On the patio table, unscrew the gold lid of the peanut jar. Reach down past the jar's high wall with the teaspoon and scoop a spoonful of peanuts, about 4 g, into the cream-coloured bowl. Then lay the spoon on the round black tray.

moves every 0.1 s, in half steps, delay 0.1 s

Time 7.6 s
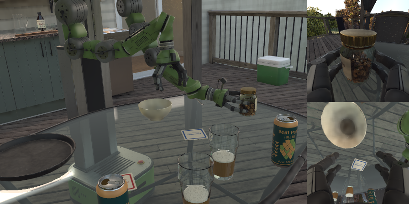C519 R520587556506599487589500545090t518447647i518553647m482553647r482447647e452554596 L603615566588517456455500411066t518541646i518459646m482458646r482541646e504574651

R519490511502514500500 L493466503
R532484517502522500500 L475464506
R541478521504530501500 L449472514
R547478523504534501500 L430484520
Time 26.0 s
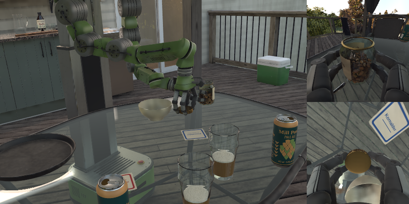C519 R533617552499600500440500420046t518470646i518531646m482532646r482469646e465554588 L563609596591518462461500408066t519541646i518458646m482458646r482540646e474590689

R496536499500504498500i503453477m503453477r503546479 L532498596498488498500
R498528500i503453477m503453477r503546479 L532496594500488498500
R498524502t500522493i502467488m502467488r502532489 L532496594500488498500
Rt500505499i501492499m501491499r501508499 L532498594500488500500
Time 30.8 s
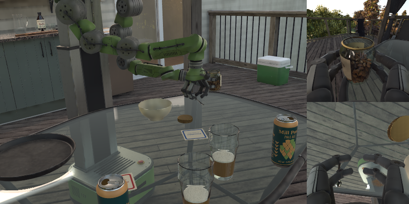C519 R550614589500600500415500448024t518479631i518519631m482519631r482481631e475553604 L580609643597517480480500402066t519541646i518458646m482458646r482540646e461588704

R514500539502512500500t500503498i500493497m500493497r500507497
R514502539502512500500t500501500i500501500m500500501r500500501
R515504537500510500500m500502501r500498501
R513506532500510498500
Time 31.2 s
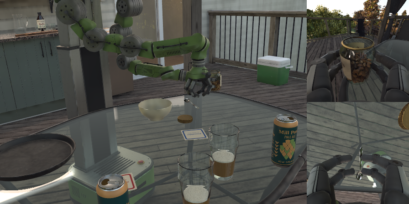C519 R554615597499600501410499456020t518481630i518517630m482517630r482483630e478551608 L580609643597517480480500402066t519541646i518458646m482458646r482540646e461588704

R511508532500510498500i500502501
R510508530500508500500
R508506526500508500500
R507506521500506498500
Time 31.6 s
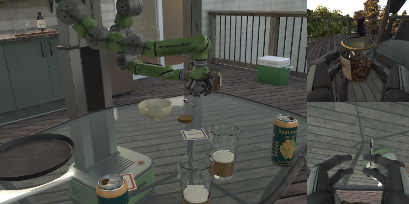C519 R557617604499600501408499462022t518481631i518519631m482519631r482481631e481550611 L580609643597517480480500402066t519541646i518458646m482458646r482540646e461588704

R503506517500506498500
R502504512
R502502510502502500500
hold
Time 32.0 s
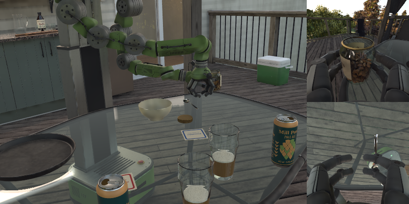C519 R558618607499600502406500465022t518481631i518519631m482519631r482481631e482549612 L580609643597517480480500402066t519541646i518458646m482458646r482540646e461588704

hold
hold
R486498484
R477498468500498500500
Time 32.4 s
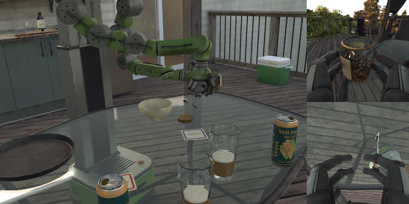C519 R558618606499600502406500465022t518481631i518519631m482519631r482481631e481550611 L580609643597517480480500402066t519541646i518458646m482458646r482540646e461588704

R467500454500494500500
R462498446500492500500
R465498452500494500500
R473498464
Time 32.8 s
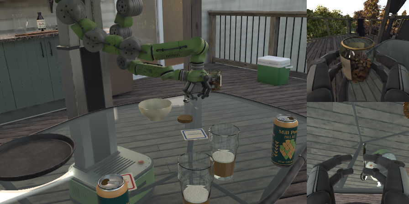C519 R551618596499600502408500460022t518481631i518519631m482519631r482481631e475555607 L580609643597517480480500402066t519541646i518458646m482458646r482540646e461588704

R485498481
hold
R498498500
hold
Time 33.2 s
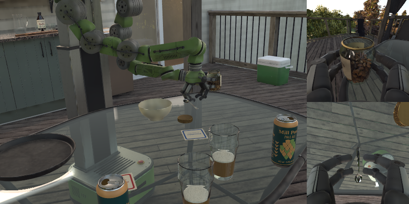C519 R549618593499600502408500460022t518481631i518519631m482519631r482481631e474556606 L580609643597517480480500402066t519541646i518458646m482458646r482540646e461588704

R498502500
R498518500500498500500
R496534497
R496536497500498498500
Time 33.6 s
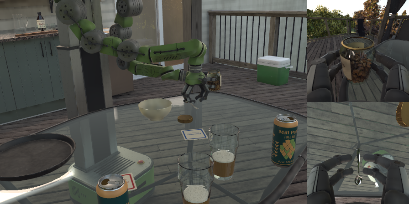C519 R549622593499600502409500459022t518481631i518519631m482519631r482481631e474557606 L580609643597517480480500402066t519541646i518458646m482458646r482540646e461588704

R496528499
R498522500
R498520500498500500500
R498518500
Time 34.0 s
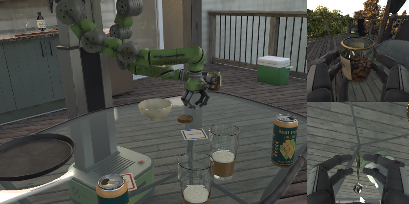C519 R549628593499600501409500459022t518481631i518519631m482519631r482481631e474558606 L580609643597517480480500402066t519541646i518458646m482458646r482540646e461588704

R498516502
R496514501
Rt500505501i500496501m500496501r500504501
hold
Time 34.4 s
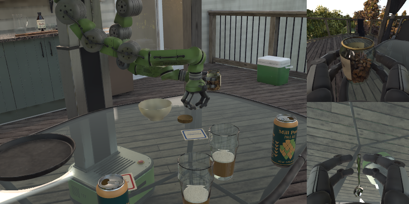C519 R550629593500600501409500459020t518483630i518518630m482518630r482482630e474558606 L580609643597516480480500402066t519541646i518458646m482458646r482540646e461588704

Ri500496501m500496501r500504501
Rt500502501i500496501m500496501r500504501
Rt500502501i500496501m500496501r500504501
Ri500496501m500496501r500504501
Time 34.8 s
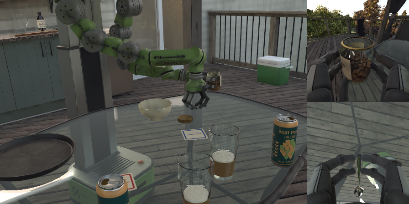C519 R550629593500600501409500459009t518488630i518513630m482512630r482488630e474558606 L580609643597517480480500402066t519541646i518458646m482458646r482540646e461588704

Rt500502501i500496501m500496501r500504501
Rt500503501i500496501m500496501r500504501
Rt500503501i500496501m500501501r500499501
Rt500499500i500498499m500498499r500502499
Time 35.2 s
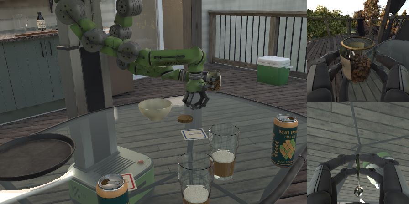C519 R550628593500600501409501459004t518490630i518510630m482510631r482490631e474558606 L580609643597516480480500402066t519541646i518458646m482458646r482540646e461588704

Rt500501498i500496497m500496497r500504497
hold
R492508501i500497499m500496499
R492500501t500501500m500497499r500503499
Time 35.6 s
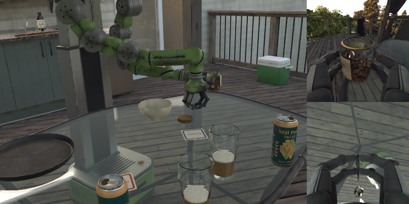C519 R550629593500600501409500459004t518489629i518510629m482509629r482491629e474558606 L580609643597517480480500402066t519541646i518458646m482458646r482540646e461588704

R492490501
R494484501
R498472500r500504499
R498462500m500497499
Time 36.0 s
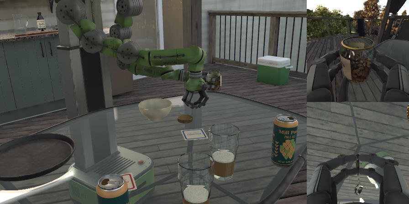C519 R549626593499600501409500459004t518490629i518509630m482509629r482491630e474558606 L580609643597517480480500402066t519541646i518458646m482458646r482540646e461588704

R498454500i500496498
R496454499
R496462501
hold
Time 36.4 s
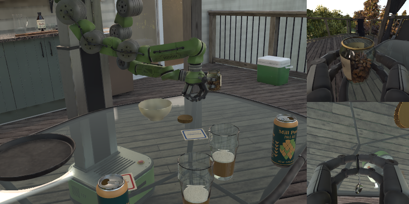C519 R549617593500600501409500459004t518490629i518509630m482509630r482491630e473556606 L580609643597517480480500402066t519541646i518458646m482458646r482540646e461588704

hold
R498498500
hold
R496496497500502500500 L498488500502500500500
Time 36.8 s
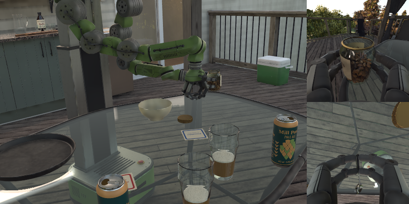C519 R549616593499600501409500459004t518490629i518509630m482509630r482491630e474555606 L580609643597517480480500402066t519541646i518458646m482458646r482540646e461588704

R494490497498504502500 L496470499504500499500
R495480495496508501500 L494458499510500498500
R495472493494512501500 L488458496517500497500e501496504
R493466491491516503500 L481462493523500495500e503498505
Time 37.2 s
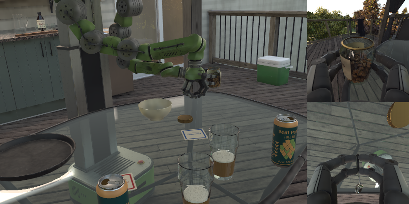C519 R549613592499600498407498464004t518490629i518509630m482509630r482491630e474554606 L579602642597517481480507402066t519541646i518458646m482458646r482540646e460587704

R492462489489518504500 L475470490529500494500
R492456487489518504500 L472474486531500493500
R490456486489518504500 L470476485534500491500
R492456487489520504500 L470476485534500491500
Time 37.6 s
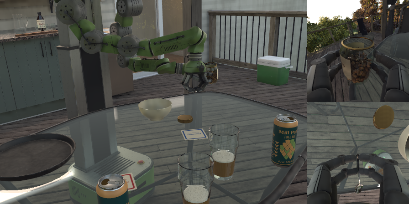C519 R548604589495599491403493478004t518490629i518509630m482509630r482491630e475550607 L574597640598516485481531407066t519541646i518459646m482458646r482540646e461586706

R492456487489522504500t500500501i500496496 L470476485533500493500
R492454487489520506500 L470476485533500493500
R490454486489520506500 L468478487533500493500
R490456486489520506500 L470480487533500493500
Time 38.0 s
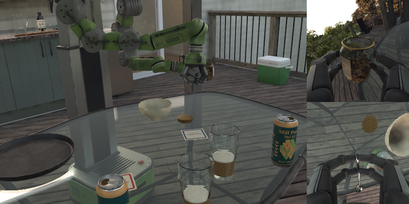C519 R546595586489598484401488494001t518489630i518507628m482510630r482491630e477544607 L568593637598515489483554418066t519541646i518459646m482458646r482540646e463585708

R492456487491520507500t500501499i500500501r500503498 L472480486533500493500
R492456487491520507500 L472486486533500493500
R492456487491520507500 L474492488533500493500
R492458489491520509500 L475496490534500491500
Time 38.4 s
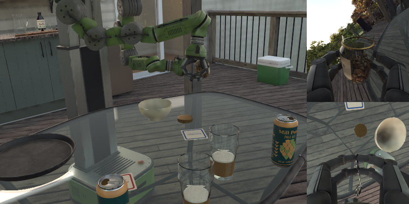C519 R545586583481596479402483510000t518490629i518506628m482510630r482492629e480535607 L562590634599512493486574434066t519541646i518459646m482458646r482540646e465584708

R493460491493520509500 L477498490534500491500
R494466499493518507500 L477498488533500493500
R497476510493516505500 L477498488533500493500
R499488522495512503500 L476498488533500493500
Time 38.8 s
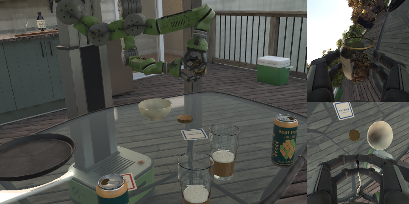C519 R544579582473594477405479524000t518490629i518507628m482509630r482492629e484526607 L558590632600508495491589455066t519541646i518459646m482458646r482540646e467584707

R502498529497508504500 L477498490531500495500
R501506531 L481498493527500494500
R502506527500502500500 L485498494521500495500
R501504518 L491496495512500498500
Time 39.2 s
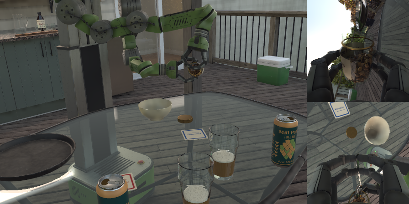C519 R545580589470593477407477528000t518490629i518507628m482509630r482492629e486525610 L554590630600505497495596474066t519541646i518459646m482458646r482540646e468584706

L494496497
hold
hold
hold
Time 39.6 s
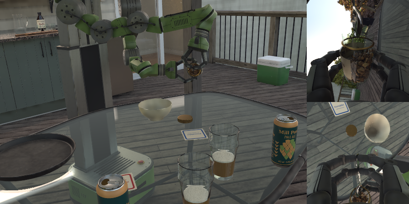C519 R545580589471593477407478529000t518490629i518507628m482509630r482492629e487525611 L553590630600505497495597476066t519541646i518459646m482458646r482540646e468584706

hold
hold
hold
hold
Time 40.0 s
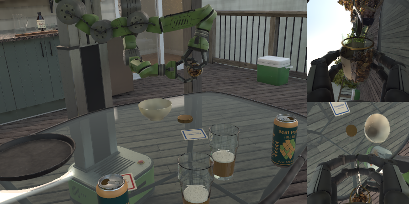C519 R545580589471593477407478529000t518490629i518507628m482509630r482492629e487525611 L553590630600505497494597476066t519541646i518459646m482458646r482540646e468584706

hold
hold
hold
hold
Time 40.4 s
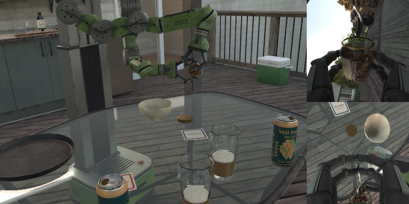C519 R545580589471593477407478529000t518490629i518507628m482509630r482492629e487525611 L553590630600505497494597476066t519541646i518459646m482458646r482540646e468584706

hold
hold
hold
hold
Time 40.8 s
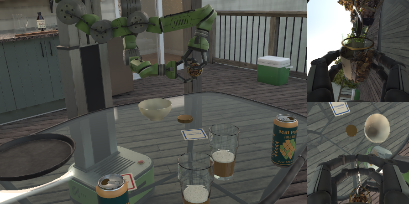C519 R545580589471593477407478529000t518490629i518507628m482509630r482492629e487525611 L553590630600505497494597476066t519541646i518459646m482458646r482540646e468584706

hold
hold
hold
hold
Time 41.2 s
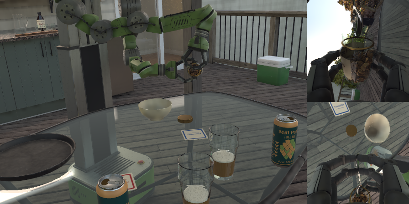C519 R545580589471593477407478529000t518490629i518507628m482509630r482492629e487525611 L553590630600505497494597476066t519541646i518459646m482458646r482540646e468584706

hold
hold
hold
hold
